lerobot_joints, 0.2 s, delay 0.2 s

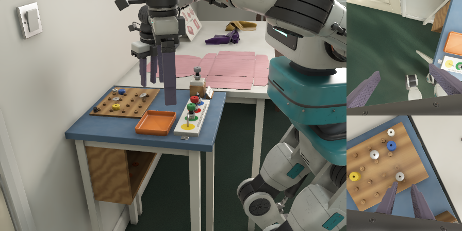R joints 109 54 -119 94 -88 77 -88, 508 -364 76, 8 -12 -99, -82 -57 0, 35. L joints 118 33 -98 87 -67 98 -126, 481 166 257, 0 0 -100, 0 -100 0, 128. Torso joints 279. Base. Camera 544 917 561, -9 -89 -45, -99 12 -4
{"right_j1.pos": 109.4, "right_j2.pos": 54.5, "right_j3.pos": -119.3, "right_j4.pos": 93.5, "right_j5.pos": -88.0, "right_j6.pos": 76.7, "right_j7.pos": -87.7, "right_grip.pos": 28, "left_j1.pos": 117.6, "left_j2.pos": 33.1, "left_j3.pos": -98.5, "left_j4.pos": 87.1, "left_j5.pos": -67.3, "left_j6.pos": 98.0, "left_j7.pos": -126.2, "left_grip.pos": 100, "t1.pos": 279.3, "forward.pos": 0.0, "left.pos": 0.0, "turn_left.pos": 0.0}

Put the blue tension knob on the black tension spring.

{"right_j1.pos": 99.9, "right_j2.pos": 44.2, "right_j3.pos": -114.0, "right_j4.pos": 59.9, "right_j5.pos": -78.0, "right_j6.pos": 76.9, "right_j7.pos": -121.8, "right_grip.pos": 28, "left_j1.pos": 117.6, "left_j2.pos": 33.1, "left_j3.pos": -98.5, "left_j4.pos": 87.0, "left_j5.pos": -67.3, "left_j6.pos": 98.1, "left_j7.pos": -126.2, "left_grip.pos": 100, "t1.pos": 279.5, "forward.pos": 0.0, "left.pos": 0.0, "turn_left.pos": 0.0}
